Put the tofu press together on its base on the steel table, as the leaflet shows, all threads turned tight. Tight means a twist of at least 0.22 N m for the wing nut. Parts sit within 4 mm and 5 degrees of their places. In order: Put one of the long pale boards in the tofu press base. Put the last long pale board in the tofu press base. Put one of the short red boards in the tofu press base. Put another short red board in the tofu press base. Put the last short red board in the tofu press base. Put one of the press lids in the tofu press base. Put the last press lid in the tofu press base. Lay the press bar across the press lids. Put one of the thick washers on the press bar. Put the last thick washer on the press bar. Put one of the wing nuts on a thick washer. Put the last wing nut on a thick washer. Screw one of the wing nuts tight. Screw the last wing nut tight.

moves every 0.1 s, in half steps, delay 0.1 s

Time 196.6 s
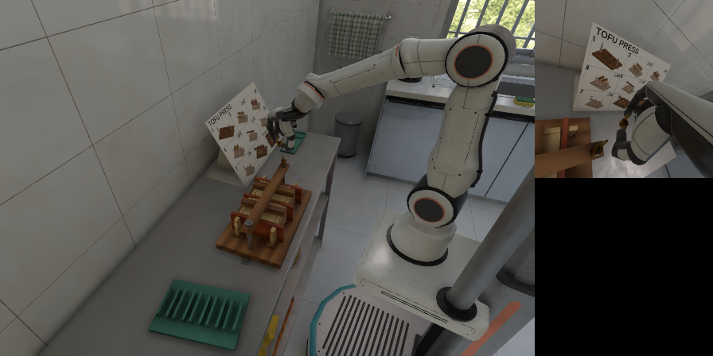C539 R511657489500600501448499585019t524539654i524595656m509563589r485560580l469559572e605549403

R472500397498522498500
R470500396498522498500
R470498396498524498500
R472500397496524499500
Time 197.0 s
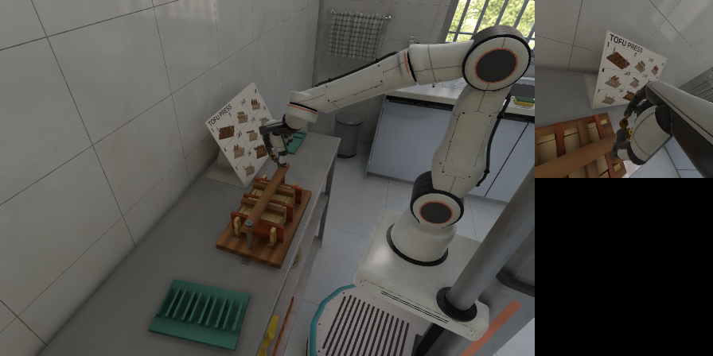C539 R505656467499600501463498593019t524539654i524595656m509563589r485560580l469559572e608549399

R470500396496522499500
R470500396495522497500
R470500394495524497500
R472502395496524499500
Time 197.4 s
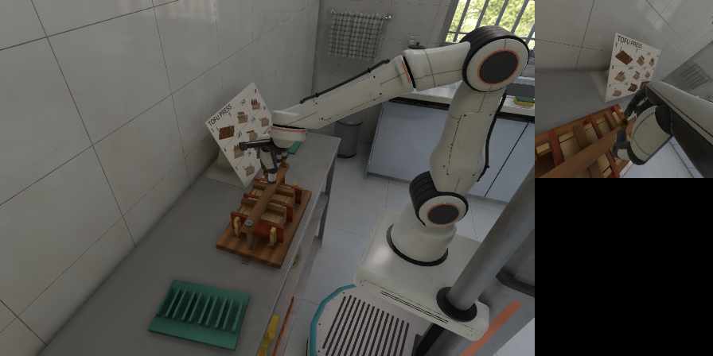C539 R499656444498600502480498598019t524539654i524595656m509563589r485560580l469559572e604549399

R472500395496522499500
R470500398495522497500
R470500398495522497500
R474506407496520499500
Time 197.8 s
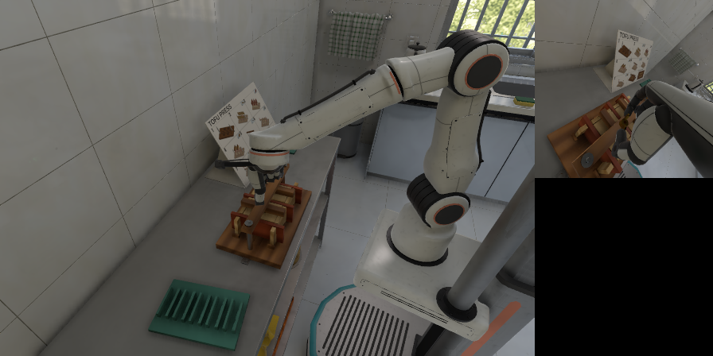C539 R493656421498600502498498600019t524539654i524595656m509563589r485560580l469559572e594550396

R482514424496516499500
R488524445495512497500
R492532471496506499500
R498530488
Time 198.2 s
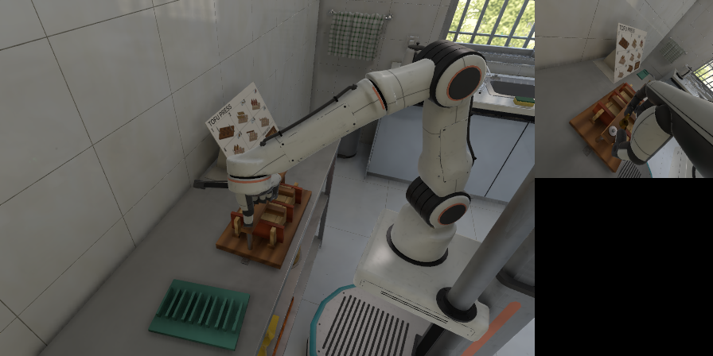C539 R488659404499600502510498599019t524539654i524595656m509563589r485560580l469559572e583554391

R502516498t499505498i501494498m500501500r500501499
hold
hold
hold
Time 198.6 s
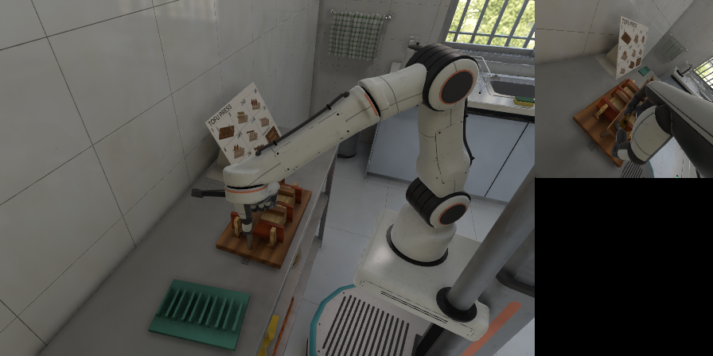C539 R488663403499600501511500599019t523539654i524595656m509564589r486561580l469559572e580554391

hold
R502500502
R503500504500502500500
hold
hold
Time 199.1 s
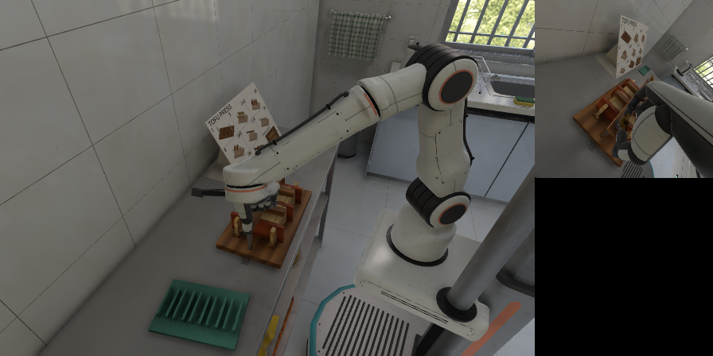C539 R488663403499600500512500599019t523539654i524595656m509564589r486561579l469559572e580554391

hold
R502500502
R500504500
R500508500500500498500
R500510500
R500510502
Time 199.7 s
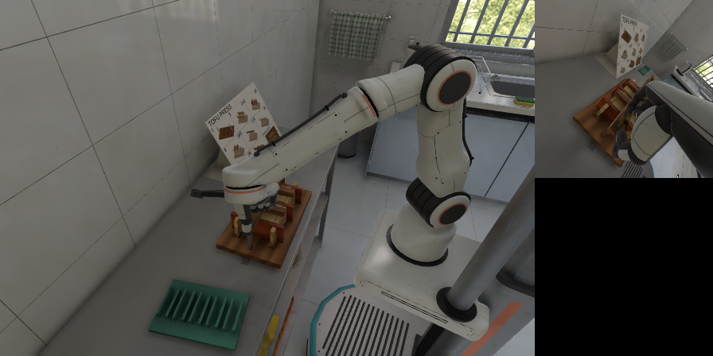C539 R487664403500600500512500599019t523539654i524595656m509564589r486561579l469559572e579555391

R502510502
R502508502
R502496502
Rt502505499
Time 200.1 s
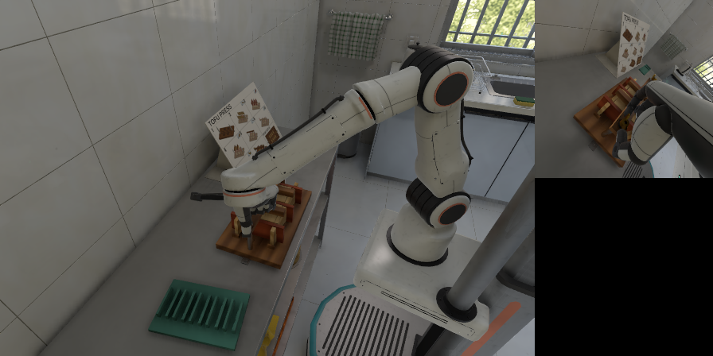C539 R487666403500600500512500599019t523539654i524595655m509564589r486561579l469559572e578555390

hold
hold
hold
hold
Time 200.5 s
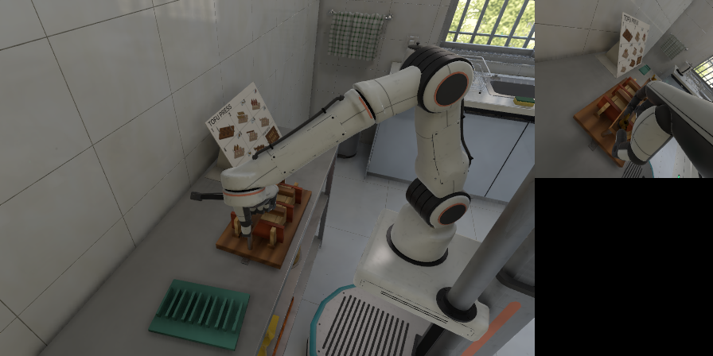C539 R487666403500600500512500599019t524539654i524595656m509564589r486561579l469559572e578555390

R502498500500510500500
R502500500500536500500
R500502500500558500500
R500504500500568500500
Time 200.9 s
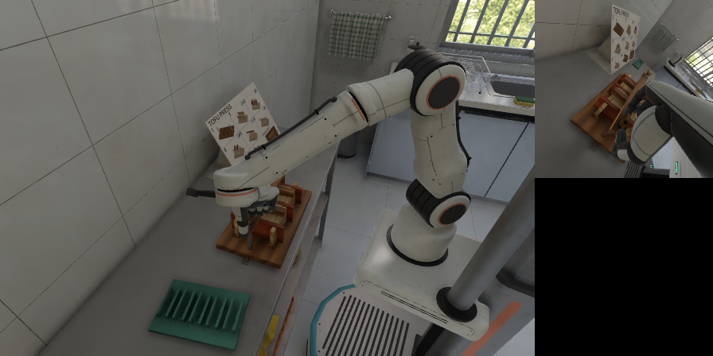C539 R487666403500600500529500596019t524539654i524595656m509564589r486561579l469559572e575557390

R502504500500570500500
R500504500498570498500
R500502500498560498500
R502502500498534498500
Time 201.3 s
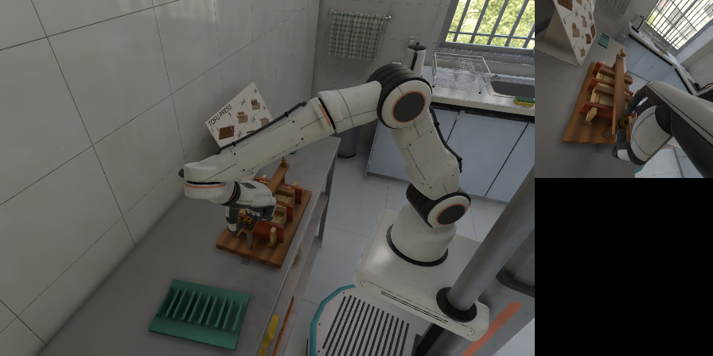C539 R487666403500600500572500569019t524539654i524595656m509564589r486561579l469559572e563563390

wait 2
R502502500500500500500
Rt500502500i500498500
Rt500499500i500500501
Ri500501500
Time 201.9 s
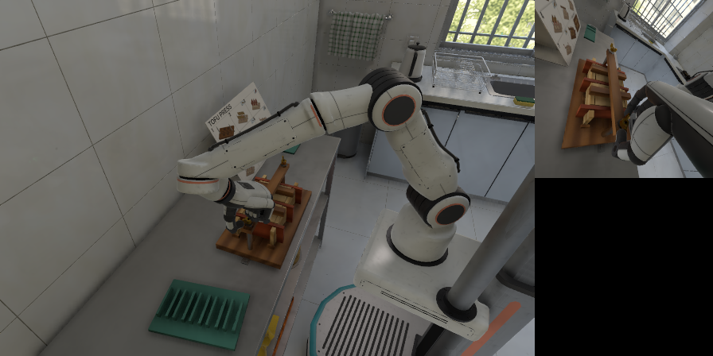C539 R487666403500600500579500562019t524539654i524595656m509564589r486561579l469559572e559566391

R502500502t500498500i500501500
Rt500497500i500502499
Rt500496500i500504499
Rt499494502i499506502m500498507r500500504l501498505
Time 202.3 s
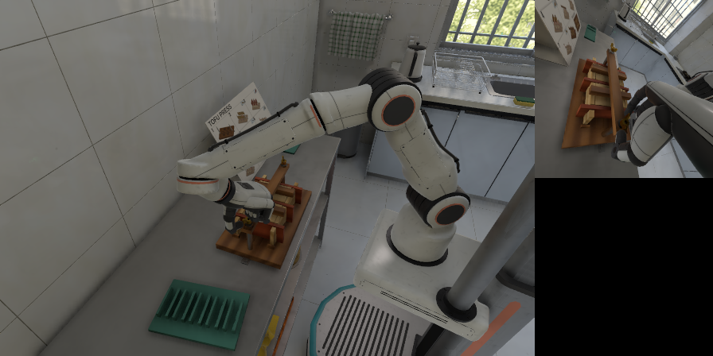C539 R487667403500600500579500562023t524536654i524597656m509564589r486561579l469559572e559566391

Ri499504502m500499508r500498505l500498505
Rt499497502m500500508r500497510l501498508
Rm500500509r500499506l501499506
Rr500500505l500500504
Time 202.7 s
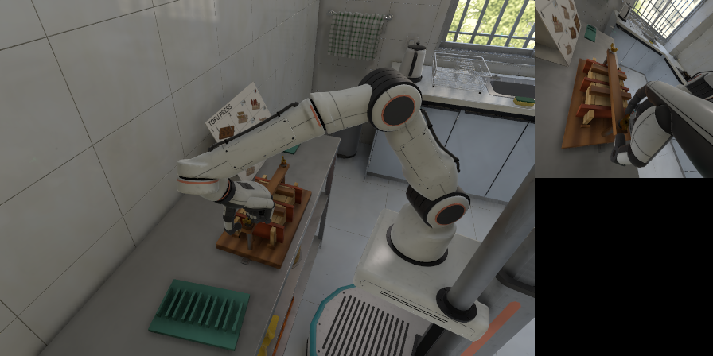C539 R487667403500600500579500562030t523531656i523602658m509563598r486558588l469556579e559566391

Rm500499506r500500503l500500502
Rr500500503l500500502
Rr500499502l501500502
Rr500499502l501500502
Rl501499501
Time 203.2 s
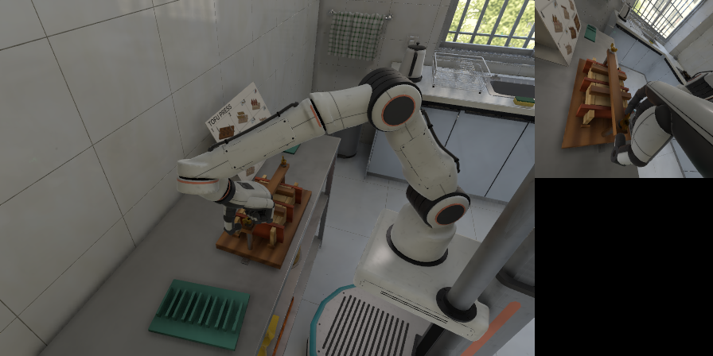C539 R487667403500600500579500562030t523531656i523602658m509562605r486558593l469556584e559566391

hold
R504484499
R504464499
R502454502500494500500
R504460501500488500500
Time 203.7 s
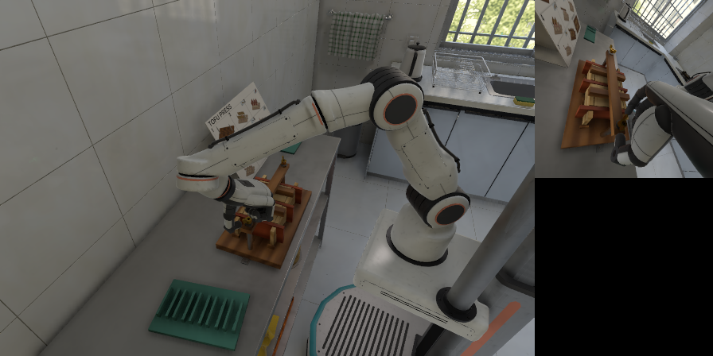C539 R487663402500600500579500562030t523531656i523602658m509562605r486557593l470555584e561565391

R506472499500478500500
R508482499500470500500
R510486498500466500500
R508486499500464502500
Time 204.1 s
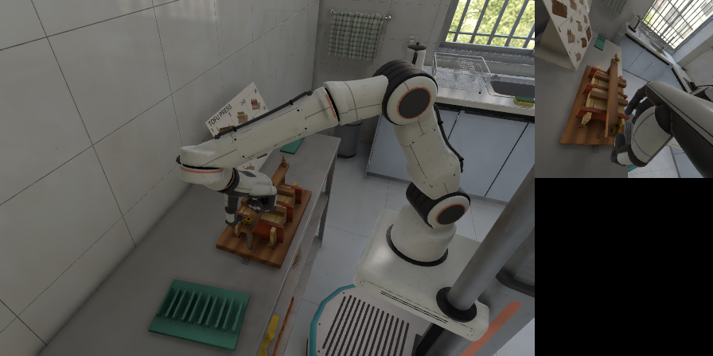C539 R488657402500600499568500574030t523531656i523602657m509562605r486557593l470555584e566561391

R508484500502462502500
R510486498502464500500
R510486498500464500500
R508486500500464500500
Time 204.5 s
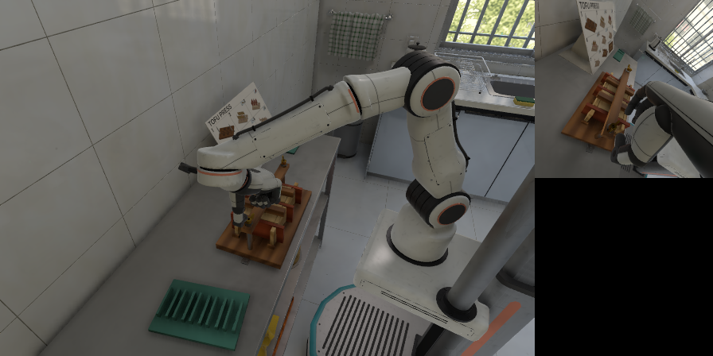C539 R489654402500600500545500589030t523531656i523602657m509562605r486557593l470555584e574557390

R508486500500464502500
R508486499500462502500
R510484498500464500500
R510484500500464500500
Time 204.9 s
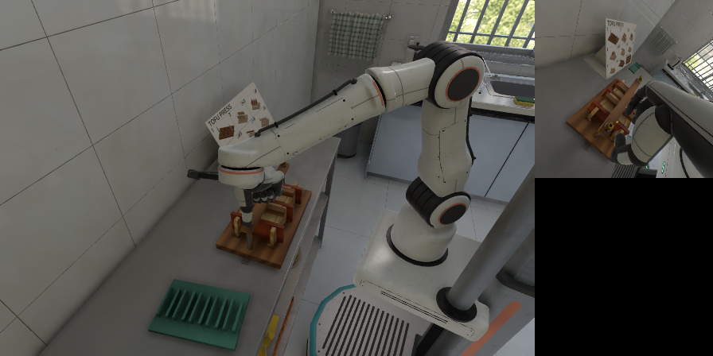C539 R490652402500600500518500598030t523531656i523602657m509562605r486557593l470555584e584553391

R508488500500466502500
R508490499500470502500
R506500499500478500500
R504514501500486500500
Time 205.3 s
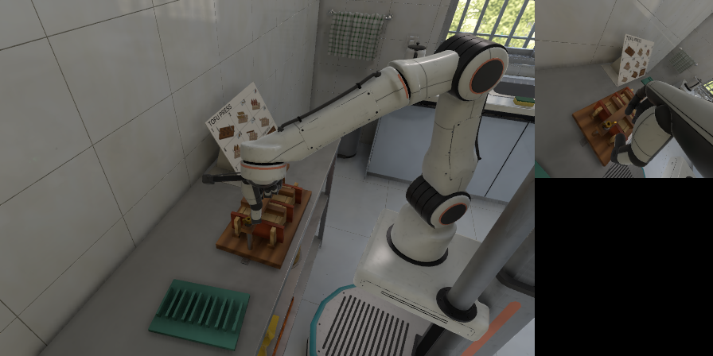C539 R492649401500600500492500600030t523531656i523602657m509562605r486557593l470555584e594550393

R503518504
hold
R502500502
hold
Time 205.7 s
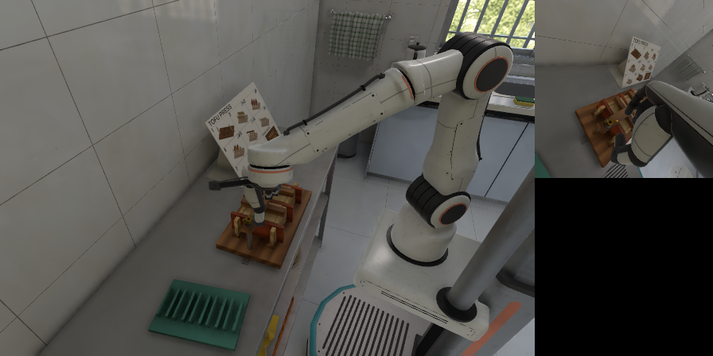C539 R492652401500600500485500599030t523531656i523602657m509562605r486557593l470555584e595550394

Ri500500501
Rt510505503i499507504m500500504r500500501
R502498502t545527502i500534509m498504529r500496511l500499504
Rt567555488i505570500m496554569r496521558l498502527
Rt561578466i507585478m497629552r489588574l487542561
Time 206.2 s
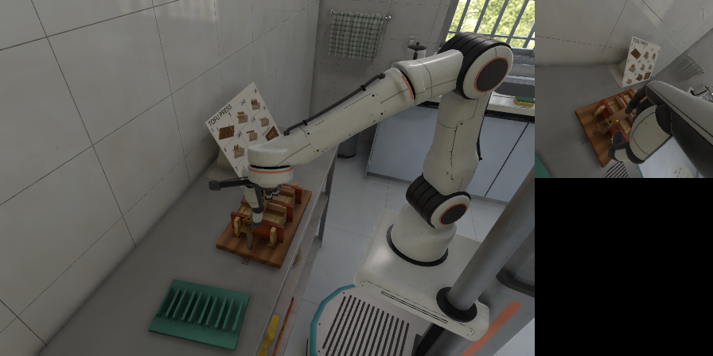C539 R492652401500600500486500599028t539538660i522614663m508561614r486556596l470555585e595550394

Rt522584449i511557477m499641510r490638537l474604543
Rt488565457i511523485m501593475r494617492l475612506
Rt486533475i508507494m501526485r500558475l482573476
Rt490509496i501496505m500502498r500514489l496523482
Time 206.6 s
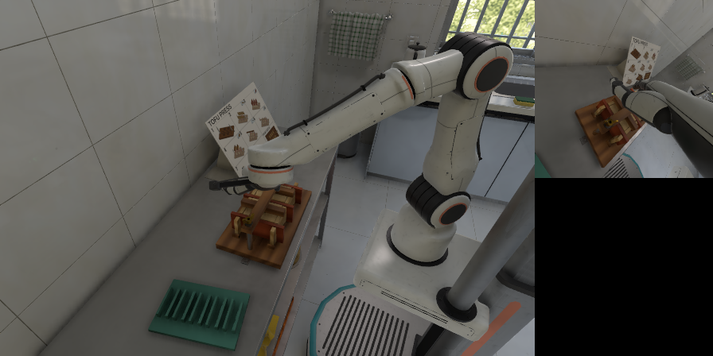C539 R492652401500600500486500599045t595634612i534696645m506705657r476683658l446649641e595550394

Rt497486512i490462528m499463520r501482512l499499500
Rt487465520i486415540m499391512r504423523l506459522
Rt471446515i492385525m502368467r508373485l519404509
Rt454437497i498411505m504403432r508390438l524394465
